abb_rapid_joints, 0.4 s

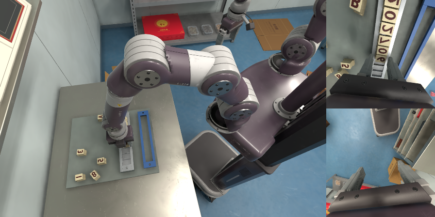R joints -11 0 18 127 0 35 11, 322 -136 229, 0 0 -100, 0 100 0, 94. L joints 55 37 26 98 0 19 95, 276 498 58, 0 0 -100, -51 -86 0, 40. Torso joints 794. Base. Camera -24 551 806, 38 -34 -86, -64 -76 1
T_ROB_R: MoveAbsJ [-11.2,0.2,18.4,126.7,0.0,34.8,11.2], vmax, fine, tool0;
T_ROB_R: g_MoveTo 94.0;
T_ROB_L: MoveAbsJ [55.0,37.0,25.8,97.8,-0.4,19.2,94.7], vmax, fine, tool0;
T_ROB_L: g_MoveTo 39.7;
Set_torso [794.2];
Set_base [0.0,0.0,0.0];

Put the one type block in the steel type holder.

T_ROB_R: MoveAbsJ [-11.3,0.2,18.4,126.7,0.0,34.9,11.3], vmax, fine, tool0;
T_ROB_L: MoveAbsJ [57.2,37.4,23.0,94.4,-0.3,24.4,92.9], vmax, fine, tool0;
